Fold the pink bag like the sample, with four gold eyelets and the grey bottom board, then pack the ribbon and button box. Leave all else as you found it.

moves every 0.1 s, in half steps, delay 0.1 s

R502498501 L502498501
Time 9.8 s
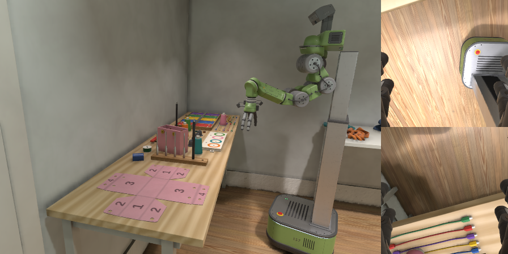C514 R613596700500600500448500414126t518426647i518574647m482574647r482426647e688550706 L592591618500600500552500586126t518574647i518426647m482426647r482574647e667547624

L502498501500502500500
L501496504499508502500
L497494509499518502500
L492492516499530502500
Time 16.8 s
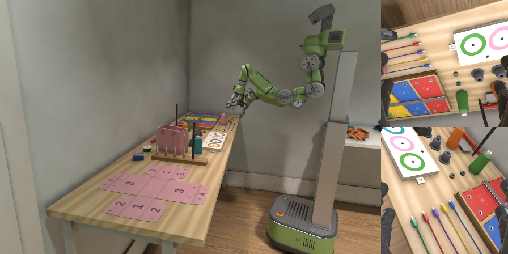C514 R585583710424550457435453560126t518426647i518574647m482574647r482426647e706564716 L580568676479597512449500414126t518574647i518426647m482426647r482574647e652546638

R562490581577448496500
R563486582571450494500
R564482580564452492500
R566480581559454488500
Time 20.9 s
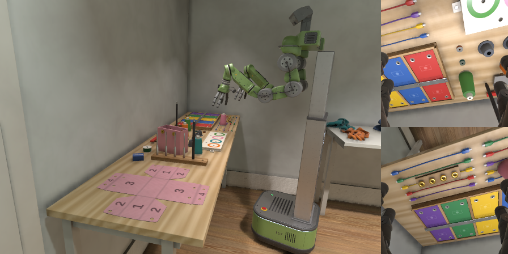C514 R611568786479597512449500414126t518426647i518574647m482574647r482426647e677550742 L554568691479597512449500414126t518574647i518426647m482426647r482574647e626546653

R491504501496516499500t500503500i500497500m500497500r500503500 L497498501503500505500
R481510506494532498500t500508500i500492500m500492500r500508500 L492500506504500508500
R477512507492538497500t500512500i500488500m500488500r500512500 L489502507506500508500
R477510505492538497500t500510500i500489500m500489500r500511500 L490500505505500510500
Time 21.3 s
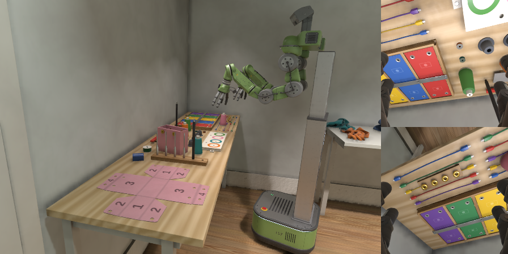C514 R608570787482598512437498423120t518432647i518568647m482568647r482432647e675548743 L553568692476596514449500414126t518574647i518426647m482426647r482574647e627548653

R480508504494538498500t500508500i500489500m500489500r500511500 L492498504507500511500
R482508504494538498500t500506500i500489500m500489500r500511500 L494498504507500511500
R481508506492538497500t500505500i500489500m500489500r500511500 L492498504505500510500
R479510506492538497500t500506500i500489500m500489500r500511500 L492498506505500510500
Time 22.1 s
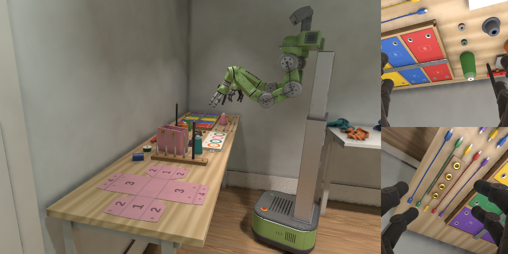C514 R599575790493599509405496469074t518452647i518541647m482541647r482459647e666541747 L548568695463590522449500414126t518574647i518426647m482426647r482574647e628555652

R479508506494538498500t500499500 L492498506505500510500
R481510506494538498500t500501500i500491499m500491499r500509499 L492498506505500510500
R481510506494538498500t500502500i500499500m500499500r500501500 L492500506507500511500
R481510506492538497500 L492500504507500511500
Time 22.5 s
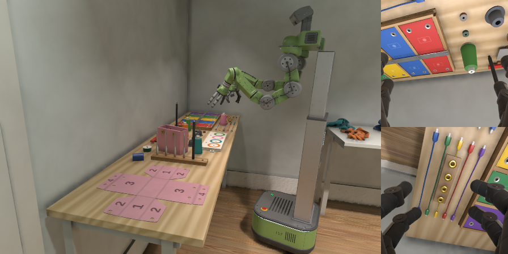C514 R594577791497600505400498496065t518455647i518537647m482537647r482463647e660537750 L546568696457586526449500414126t518574647i518426647m482426647r482574647e630557651

R479510506492538497500t500504500i500503500m500503500r500497500e479460514 L492500506505500510500e505510497
R482508504494536498500t500503500 L492500506506500508500e501514498
R489504503498522499500 Le502510501
L501498498501500503500
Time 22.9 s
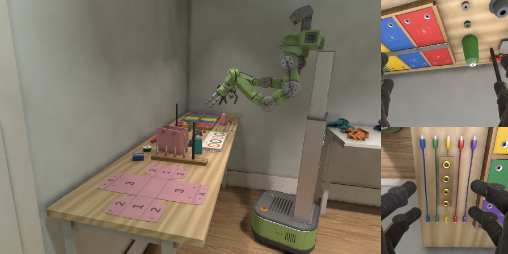C514 R590580792501600500403500523063t518460647i518539647m482539647r482461647e656530753 L544568698451582529449501414126t518574647i518426647m482426647r482574647e631560650

L503494499
hold
hold
hold
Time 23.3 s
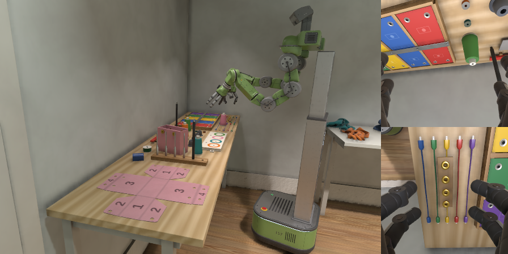C514 R590579792500600500403500524062t518460647i518539647m482539647r482461647e655530753 L544568698451582530449500414126t518574647i518426647m482426647r482574647e631561650

R503498499
hold
hold
R505520510t500503500i500497500m500497500r500503500
R507546523i500496500m500496500r500504500
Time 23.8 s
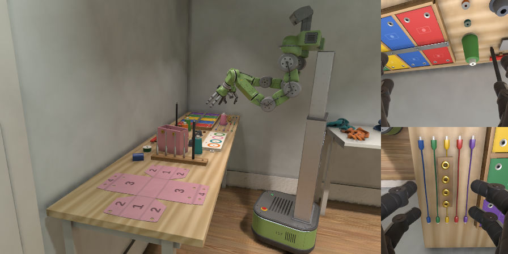C514 R590580792500600500403500524062t518461647i518539647m482539647r482461647e655530753 L544568698451582529449500414126t518574647i518426647m482426647r482574647e631561650

R510572535499502502500t500508499i500488499m500488499r500511499
R511588544499502502500t500503500i500497500m500497500r500503500
R510600539t500499500i500502500m500502500r500499500
R509602530t500497500
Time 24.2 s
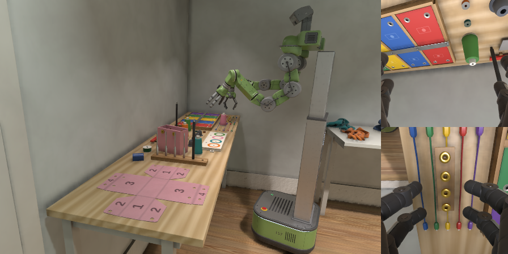C514 R591596800500600499403500525049t518466647i518532646m482532646r482468646e655536756 L544568698451582530449500414126t518574647i518426647m482426647r482574647e631561650

R505594516i500503500r500497500
R503582505
R503562499
R503544497
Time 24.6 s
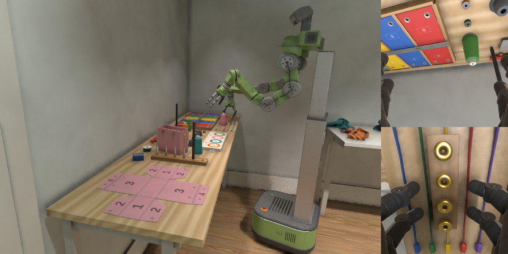C514 R592615804500600499403501524056t518464647i518536646m482536646r482465646e654542759 L544568698451582529449500414126t518574647i518426647m482426647r482574647e631561650

R503522499
hold
hold
hold
R501500498t500506500i500495500m500494500r500505500
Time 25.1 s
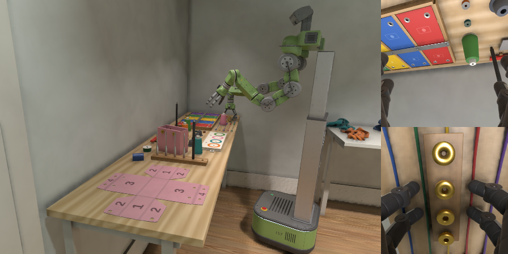C514 R592619804500600500403500524056t518464647i518536646m482536646r482464646e655544759 L544568698451582529449500414126t518574647i518426647m482426647r482574647e631561650

R501502498t500511500i500489500m500489500r500511500
Rt500512500i500488500m500488500r500512500
Rt500512500i500488500m500488500r500512500
Rt500502499i500497499m500497499r500503499
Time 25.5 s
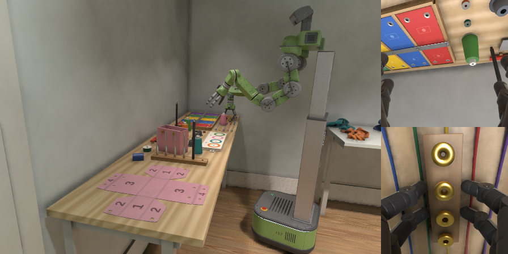C514 R592620803500600500403500524037t518474647i518527647m482527647r482473647e654544759 L544568698451582529449500414126t518574647i518426647m482426647r482574647e631561650

Rt500507497i500490497m500490497r500509497
R503496499t500512495i500482493m500482493r500517494
R503478499t500514495i500481493m500480493r500519493 L510498495497504501500
R503456499t500513496m500481494r500518494 L518496491496506501500
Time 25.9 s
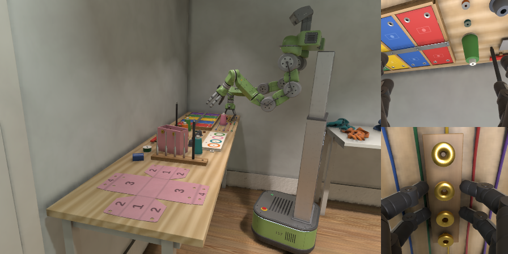C514 R592619803500600500403500524035t518475646i518525646m482525646r482475646e654544759 L544568698451582529449500414126t518574647i518426647m482426647r482574647e631561650

R503430499i500482494m500482494 L522494490496508501500
R503410499 L525492489496508501500
R503402499 L528492486493510502500
R503402497 L532492485493512502500
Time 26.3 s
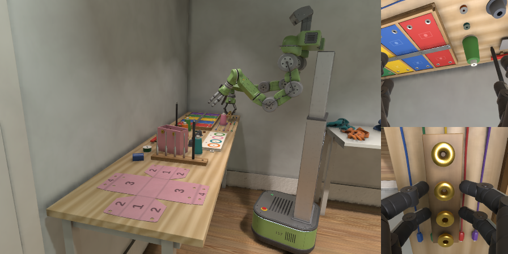C514 R592604804499600500403499524034t518475646i518525646m482525646r482475646e656541758 L548567696452583529444496417126t518574647i518426647m482426647r482574647e634561649

R506408489499502497500 L534490486491514501500
R510420476499504497500 L535490484491514503500
R520444452498508499500 L537490483491514503500
R532466428500510500500 L540490482491514501500
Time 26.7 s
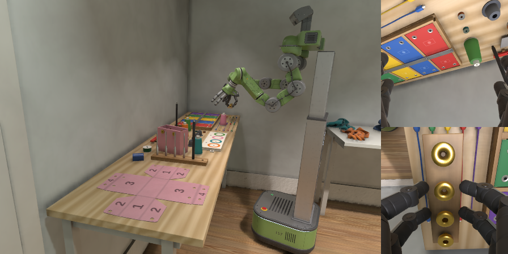C514 R593586800500600500404500527034t518475646i518525646m482525646r482475646e656533757 L555565693453583529436490424126t518574647i518426647m482426647r482574647e638561647

R540484412500512500500 L540490482491514501500
R542490406498512499500e547516446 L537490483491516503500
R540492406499512497500 L535490484491514503500
R540492406499514497500 L532490485491512501500
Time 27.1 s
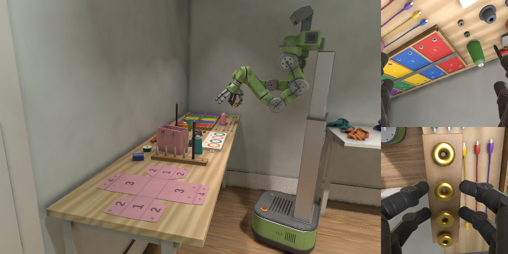C514 R601583782499600501406499535034t518475646i518525646m482525646r482475646e666535746 L563563689454584528428484432126t518574647i518426647m482426647r482574647e643560644

R540492406498514499500e549514453 L527492488492510499500
R539492408498512499500 L523494489494510500500
R534494423497510497500 L522494490496508501500
R526496441497508497500 L520494492496508501500
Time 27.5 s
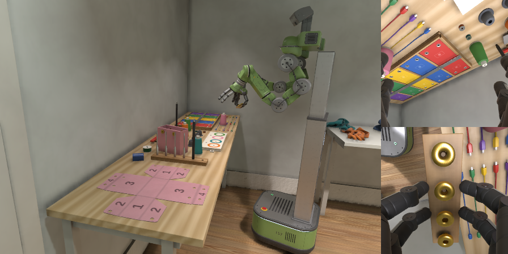C514 R609581763499600501410499543034t518475646i518525646m482525646r482475646e677538735 L569562686456585527424480439126t518574647i518426647m482426647r482574647e646560643

R515500467498506499500 L512496496
R506500487 L505500497
hold
hold
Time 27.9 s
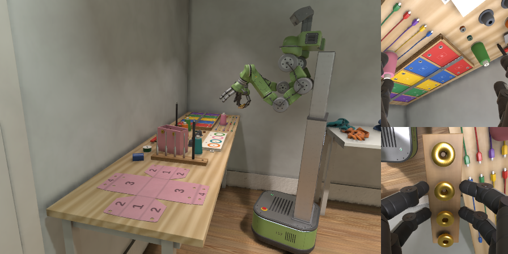C514 R611581757499600500411499546034t518475646i518525646m482525646r482475646e681539732 L571561685456586527422479441126t518574647i518426647m482426647r482574647e648559642

Re492512504
Re492514504 L503498499499500502500 B500502500
B500505501
B499509501
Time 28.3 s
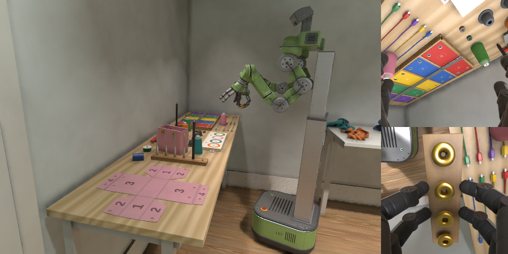C514 R611581757500600500411500546034t518475646i518525646m482525646r482475646e681540732 L570561685456586526422478441126t518574647i518426647m482426647r482574647e648560642

B498513502
B497517502
B497520503
B497523503
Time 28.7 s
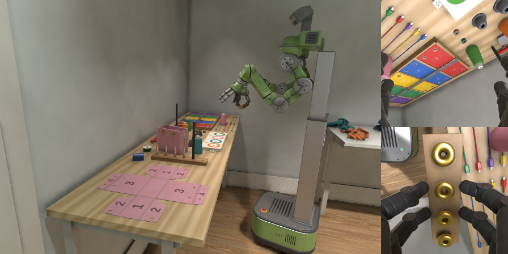C514 R609581753500600500411500546034t518475646i518525646m482525646r482475646e678540727 L568561680456586526422478441126t518574647i518426647m482426647r482574647e646560637

B496527504
B496530504
B495534504
B495537505
